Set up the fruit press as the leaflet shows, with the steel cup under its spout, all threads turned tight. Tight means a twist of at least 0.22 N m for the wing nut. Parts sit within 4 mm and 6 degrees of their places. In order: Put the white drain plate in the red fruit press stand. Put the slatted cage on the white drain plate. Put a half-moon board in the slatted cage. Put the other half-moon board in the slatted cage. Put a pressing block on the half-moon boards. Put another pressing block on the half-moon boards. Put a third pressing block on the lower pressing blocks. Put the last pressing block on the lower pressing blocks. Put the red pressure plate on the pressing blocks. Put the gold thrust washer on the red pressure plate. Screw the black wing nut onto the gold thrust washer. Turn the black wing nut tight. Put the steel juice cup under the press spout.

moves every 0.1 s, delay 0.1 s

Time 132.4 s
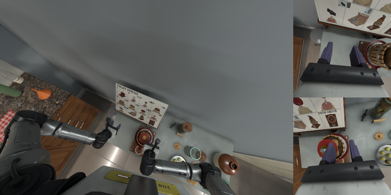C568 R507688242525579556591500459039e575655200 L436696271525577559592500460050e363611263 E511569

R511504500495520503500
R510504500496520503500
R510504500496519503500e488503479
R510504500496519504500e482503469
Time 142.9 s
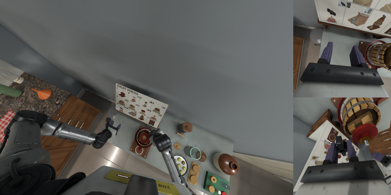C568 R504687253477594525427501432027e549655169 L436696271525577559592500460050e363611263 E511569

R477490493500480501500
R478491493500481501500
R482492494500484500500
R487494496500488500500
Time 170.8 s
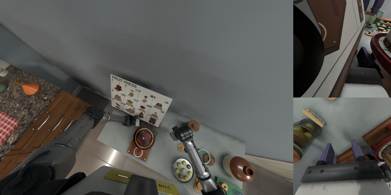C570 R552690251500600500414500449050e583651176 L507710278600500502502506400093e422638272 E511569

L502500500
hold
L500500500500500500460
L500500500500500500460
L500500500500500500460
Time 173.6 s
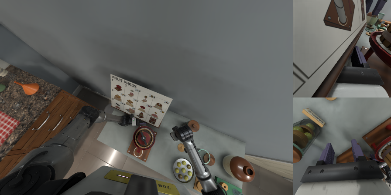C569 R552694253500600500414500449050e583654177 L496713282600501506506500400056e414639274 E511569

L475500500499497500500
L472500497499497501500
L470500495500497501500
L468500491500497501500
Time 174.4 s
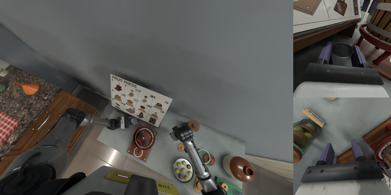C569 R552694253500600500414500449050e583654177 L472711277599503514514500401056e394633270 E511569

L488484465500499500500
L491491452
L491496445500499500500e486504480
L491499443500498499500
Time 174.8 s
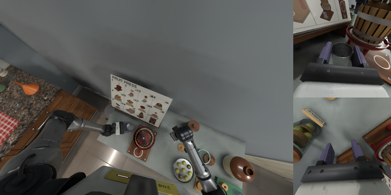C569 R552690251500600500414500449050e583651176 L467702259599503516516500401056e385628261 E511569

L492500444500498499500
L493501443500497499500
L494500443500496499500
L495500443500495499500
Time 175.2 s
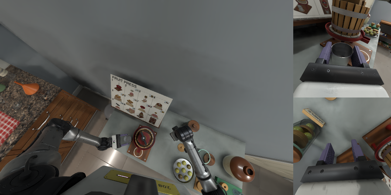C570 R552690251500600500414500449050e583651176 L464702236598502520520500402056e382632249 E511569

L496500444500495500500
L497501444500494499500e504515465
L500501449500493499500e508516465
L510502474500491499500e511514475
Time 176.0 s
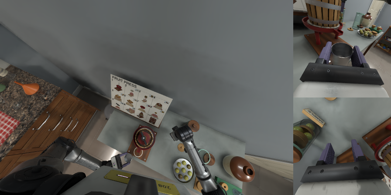C570 R552690251500600500414500449050e583651176 L470704212593500537537500407056e389643231 E511569

L512505505
L508503504
L505502503
hold
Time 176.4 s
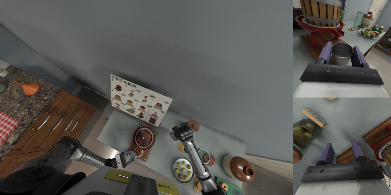C570 R552690251500600500414500449050e583651176 L475706214593500537537500407056e391644232 E511569

hold
L500500500
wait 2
L507500502502499501500
L514500505503499501500
L519500507503500501500
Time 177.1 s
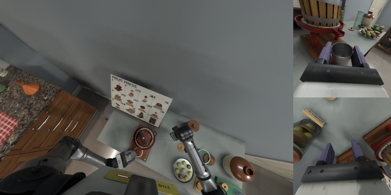C570 R552691251500600500414500449050e583651176 L476706214593500538538502407056e393645232 E511569

L519500507503500502500
L514502506
L509504503501500501500
L505503502
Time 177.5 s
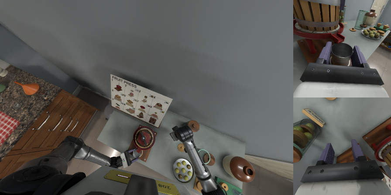C569 R552691251500600500414500449050e583651176 L483707217593501538538505407056e396647232 E511569

hold
hold
hold
L500502500500500501517
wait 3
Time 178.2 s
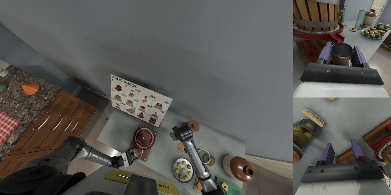C570 R552691251500600500414500449050e583651176 L484707217593500538537506407055e396647232 E511569

hold
hold
hold
hold
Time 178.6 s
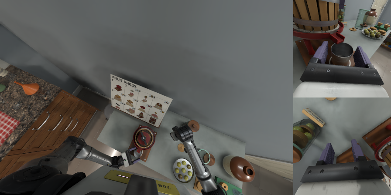C569 R552694253500600500414500449050e583654177 L484711219593501537537506407072e396650234 E511569

L494499498
L483498493
L472494489499500502500
L464489486497500506500
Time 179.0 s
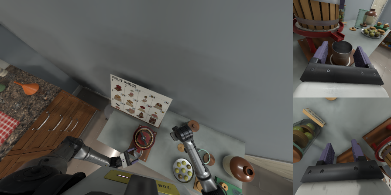C569 R552694253500600500414500449050e583654177 L478710217593502537537506407072e392648233 E511569

L465483487494500510500
L472478489492499514500e461472502
L479475491491499516500e463470502
L481475492490500516500e465469500
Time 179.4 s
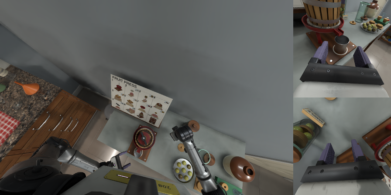C570 R552690251500600500414500449050e583651176 L466698210590523537537503407072e376634231 E511569

L483478493491500514500e470472498
L486483494494500511500e478479498
L492489496496500507500
L497495498
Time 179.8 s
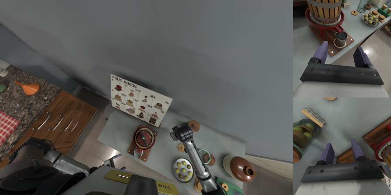C569 R554695254500600500414500448050e585655178 L462695209584541535538500407072e368629231 E511569

hold
hold
hold
hold
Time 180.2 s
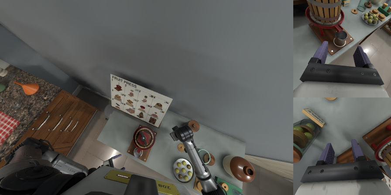C569 R554695254500600500414500448050e585655179 L462695209584542534538500408072e368628231 E511569

hold
hold
hold
hold
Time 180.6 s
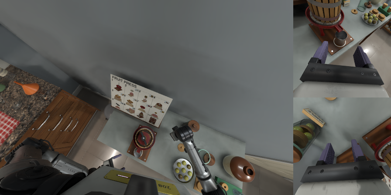C569 R554695254500600500414500448050e585655179 L462695209584542535538500408072e368629231 E511569

done
